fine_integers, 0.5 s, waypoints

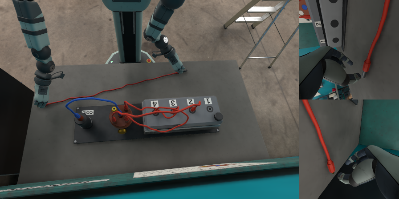R 573 -449 47, 15 -62 -77, 98 22 2, 15, tips 12 20 104, 13 59 105, 6 36 62, -9 34 55. L 406 285 47, -14 63 -76, -98 -22 -1, 14, tips 13 -20 104, 13 -58 105, 5 -36 62, -9 -33 55. Base. Camera 896 5 829, -37 10 -92, 9 99 7
57311,-44947,4697,15931,19724,-5558,1479,1225,1999,10393,1286,5869,10529,570,3608,6241,-870,3401,5515,40615,28481,4700,-20317,16226,7386,1440,1270,-2033,10418,1275,-5835,10540,534,-3630,6224,-874,-3334,5488,0,0,0

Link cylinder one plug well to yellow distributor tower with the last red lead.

56868,-44934,1119,15843,19796,-5522,1529,1237,1992,10395,1278,5848,10529,569,3614,6258,-871,3341,5466,40481,28180,1024,-20237,16302,7369,1449,1287,-2007,10415,1262,-5812,10538,529,-3626,6229,-877,-3347,5470,7,14,-4
